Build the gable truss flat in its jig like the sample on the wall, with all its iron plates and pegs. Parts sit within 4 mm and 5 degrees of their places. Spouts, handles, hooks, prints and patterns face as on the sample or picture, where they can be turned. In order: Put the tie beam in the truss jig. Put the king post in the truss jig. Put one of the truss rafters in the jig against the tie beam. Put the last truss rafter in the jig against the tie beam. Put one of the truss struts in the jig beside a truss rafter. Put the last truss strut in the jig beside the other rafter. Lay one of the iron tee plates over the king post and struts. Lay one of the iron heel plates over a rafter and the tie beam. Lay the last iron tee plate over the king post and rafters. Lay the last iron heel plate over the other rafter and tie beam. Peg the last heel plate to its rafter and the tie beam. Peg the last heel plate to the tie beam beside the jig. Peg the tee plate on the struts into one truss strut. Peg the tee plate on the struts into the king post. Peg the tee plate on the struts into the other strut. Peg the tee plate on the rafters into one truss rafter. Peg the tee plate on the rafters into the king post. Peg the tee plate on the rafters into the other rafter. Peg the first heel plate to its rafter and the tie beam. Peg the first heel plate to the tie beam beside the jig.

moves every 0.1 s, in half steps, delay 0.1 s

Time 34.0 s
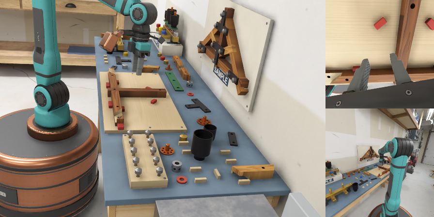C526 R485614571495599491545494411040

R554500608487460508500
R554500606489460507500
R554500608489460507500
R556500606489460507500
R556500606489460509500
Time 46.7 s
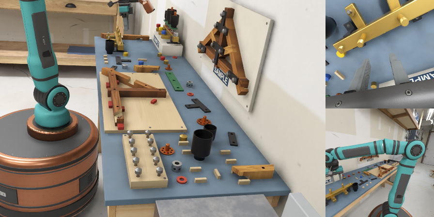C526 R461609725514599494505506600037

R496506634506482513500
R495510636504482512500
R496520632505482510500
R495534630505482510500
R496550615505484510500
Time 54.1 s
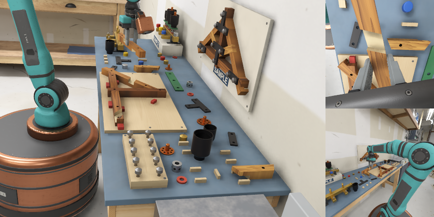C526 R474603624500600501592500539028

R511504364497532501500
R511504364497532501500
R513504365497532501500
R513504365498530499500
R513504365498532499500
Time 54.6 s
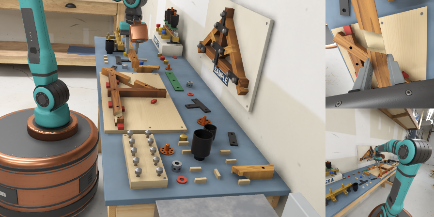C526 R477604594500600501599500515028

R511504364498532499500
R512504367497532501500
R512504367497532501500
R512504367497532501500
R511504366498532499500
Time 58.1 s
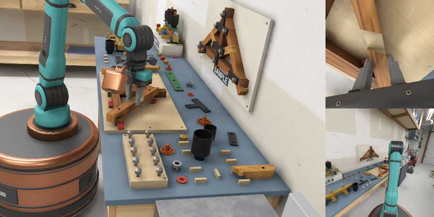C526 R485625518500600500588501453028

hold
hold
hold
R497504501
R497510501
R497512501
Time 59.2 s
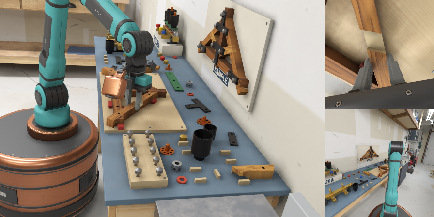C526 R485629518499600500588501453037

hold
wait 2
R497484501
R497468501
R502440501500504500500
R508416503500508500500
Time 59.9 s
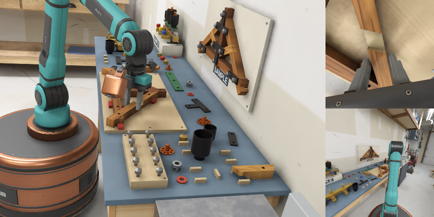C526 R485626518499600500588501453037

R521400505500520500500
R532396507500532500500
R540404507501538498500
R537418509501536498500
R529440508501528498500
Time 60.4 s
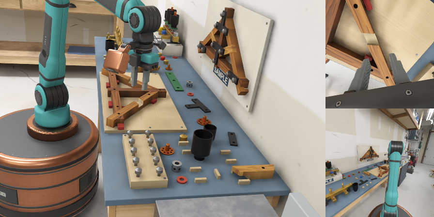C526 R491605519500600500577500436037

R517460506500518500500
R508480503500510500500
hold
hold
R497496501
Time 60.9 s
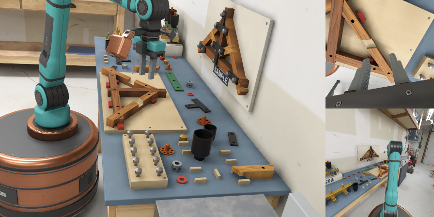C526 R495599520500600500569500428037

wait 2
B499494500
B496483500
B493470500
B491458500
B489449500
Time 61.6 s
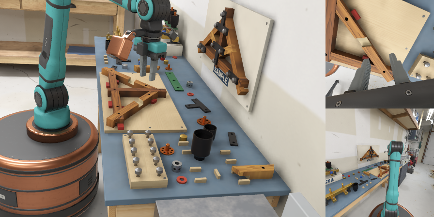C526 R496598511500600500569500428037

B487442500
B486438500
B486436500
B486436500
B487439500
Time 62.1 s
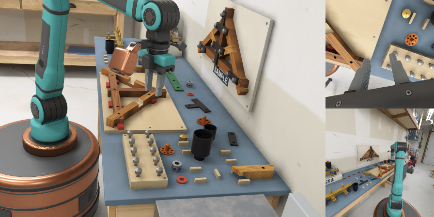C526 R502599480500600500569500428037

B488445500
B490453500
B492463500
B494474500
B497486500
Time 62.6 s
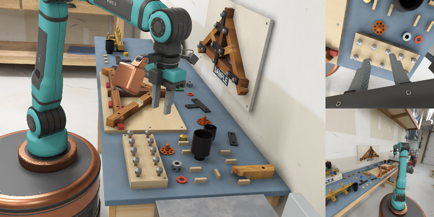C526 R507599454500600500569500428037

hold
hold
hold
hold
hold
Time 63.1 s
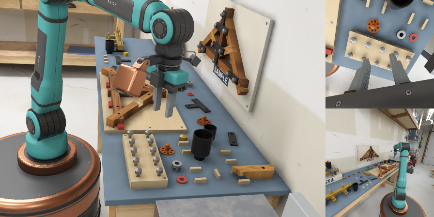C526 R508598453500600500569500428037

hold
R500498500
R511500500501504498500
R527506497501508496500
R556514490505514491500
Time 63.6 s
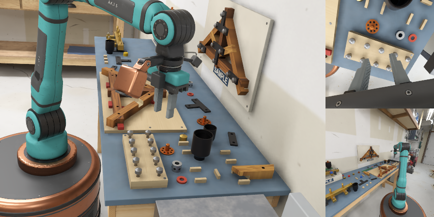C526 R510599452501600501567500426037

R582522484506520487500
R607526478508528484500
R618528477508530482500
R625528476508532482500
R627530476508532482500
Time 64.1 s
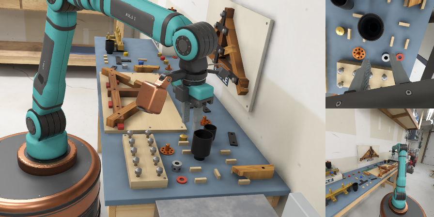C526 R533605447513599505551498414037

R629532475509532480500
R627534474509532480500
R625538476509532480500
R620544478508530482500
R608552482505526485500
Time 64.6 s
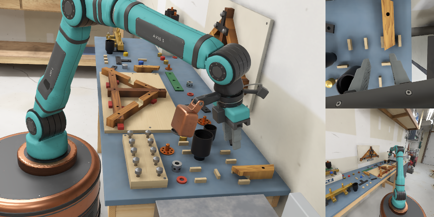C526 R562614442528596507528499404037

R589558487505520487500
R561550494
R534538499502506494500
R515518501
hold
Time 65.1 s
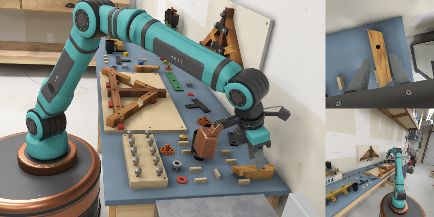C526 R576625440534594507519500402037

R497498501
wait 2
R502510501
R506522500
R510532501
R509530503
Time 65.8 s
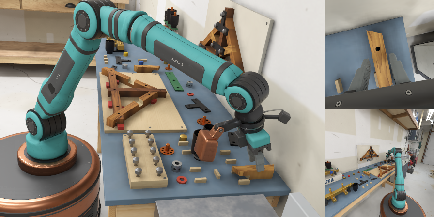C526 R577628440534594507519500402037

R506518502
hold
hold
R497496501498500499464
hold
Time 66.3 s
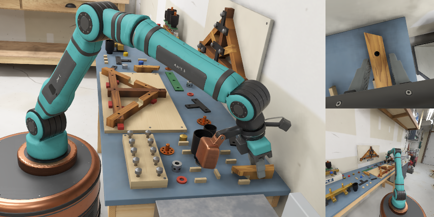C526 R578631440534594506519500402037

hold
hold
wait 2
R497484501
R497468501
R497436503
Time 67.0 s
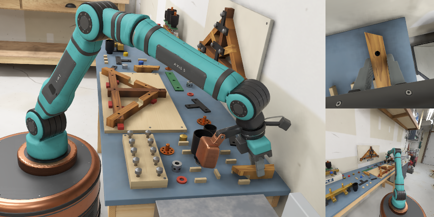C526 R579631441534594506519499402027

R494412506500496500500
R478400522500488500500
R461404539500478500500
R444422559500468500500
R433442570500460500500
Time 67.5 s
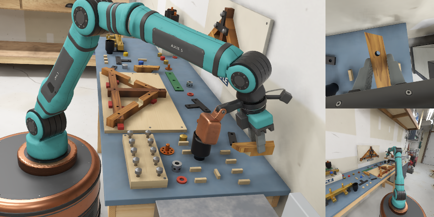C526 R573611446533594509530499405027

R427464576502456501500
R426476578502456501500
R424488577502456501500
R424494577500456500500
R424496579500454500500
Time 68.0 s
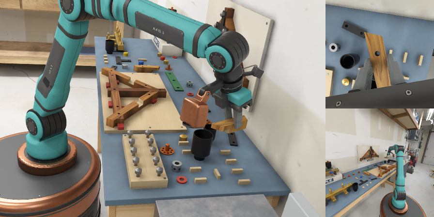C526 R557606464528594520560499420027

R424498579500454500500
R424498577499456502500
R422500577499456502500
R422498577500456500500
R422498577500454500500
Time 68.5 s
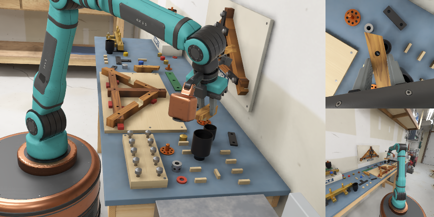C526 R540606481519594528584499446027

R422498577500456500500
R423498575499456502500
R423498575502456501500
R423498575502454501500
R423500575500456500500
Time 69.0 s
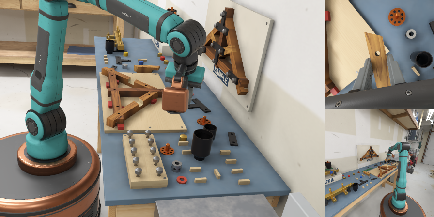C526 R524607496509594533597499475027

R422500577499456502500
R423498575500456500500
R423498575500454500500
R423498575500456500500
R421500574500456500500
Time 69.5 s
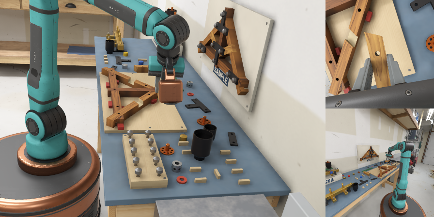C526 R507607513497594534599499511027

R422502572499456502500
R424504573500456500500
R424514571500456500500
R427524570502458501500
R437542559500464500500
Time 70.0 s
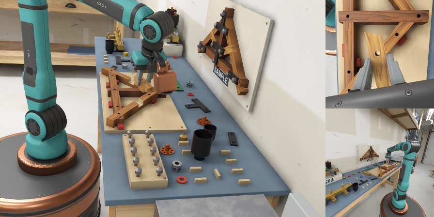C526 R488610531484594530588499547027

R450556546500472500500
R469556527500482500500
R485542514
R497522503
R497508501
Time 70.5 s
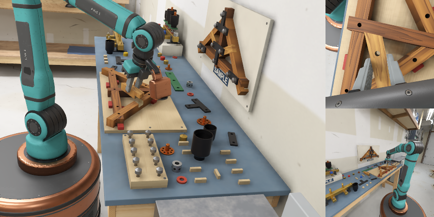C526 R482621537480594528581500559027

hold
hold
R498498499
hold
hold
hold
R498498499
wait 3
R497496501
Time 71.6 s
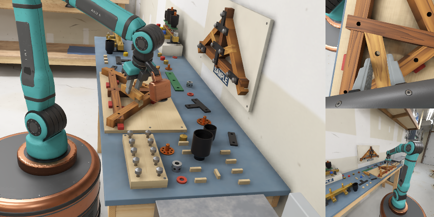C526 R482621537480594528581500559027

R497494501
R497494503
R497496503503500499500
R497500503
R497504501
R498508499
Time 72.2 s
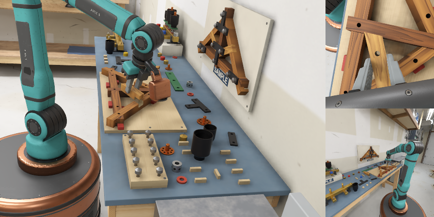C526 R482621538481594529581499559027

R498510499
R497514501
R497516501
R497516501
R497514501
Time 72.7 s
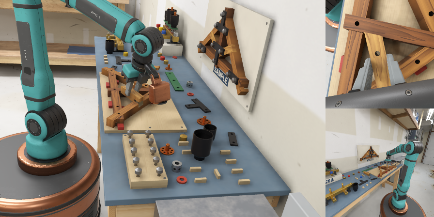C526 R482624538481594529581499559027

R497510501
hold
hold
hold
R497502501
R497510501
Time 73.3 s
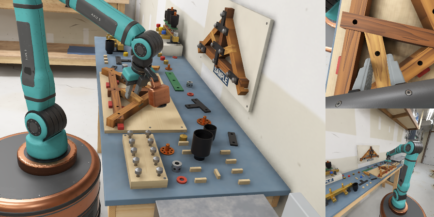C526 R482626538481594529581499559027

R497512501
R498512499
hold
R497502501500500500510
R497502501500500500509
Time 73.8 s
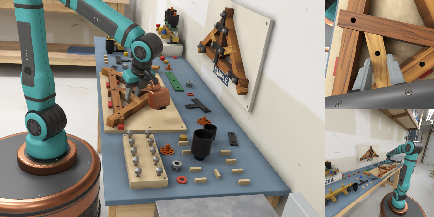C526 R482629538481594529581499559027

hold
hold
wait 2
R501486496
R505470493
R509448493500498500500
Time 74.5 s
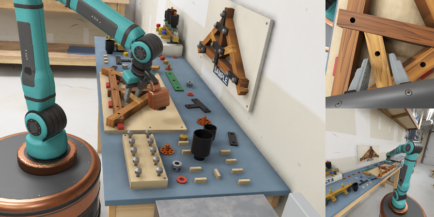C526 R482629538481594529581499559036

R511436498499494497500
R514436526498486495500
R514444558496476492503
R511460595495466490500
R511476614496462488500
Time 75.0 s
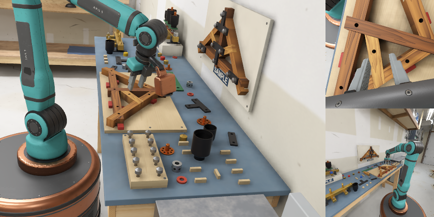C526 R485616543481595525574498567039

R509490626496460488500
R508496630496460488500
R508500630496460486500
R508502630496460486500
R508504630496460486500
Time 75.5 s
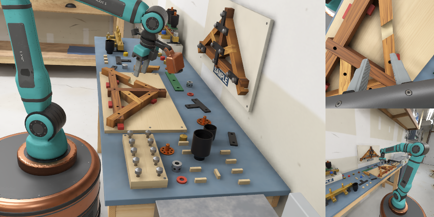C526 R487614568483597516552496585039

R508504630496458488500
R508504630496458486500
R508502630498460487500
R507502632498460487500
R510504630498460489500
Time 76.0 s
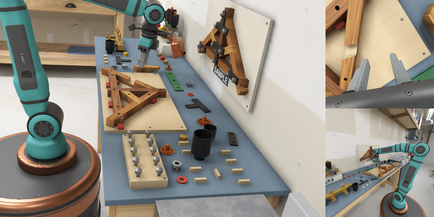C526 R489615597489599507521496598039

R510510630496460488500
R509518628496460488500
R507534615498464489500
R505548595499470491500
R504550561500482494500
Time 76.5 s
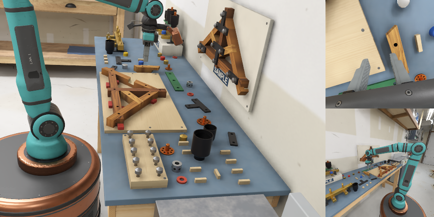C526 R492619627498600500488500599039

R501542532
R500524511503498499500
hold
hold
hold
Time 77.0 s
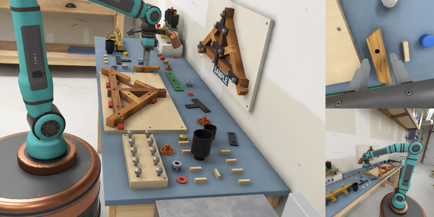C526 R492626634500600500482500598039

R499512497
R497522497
R497532497
R499528497
R498520499
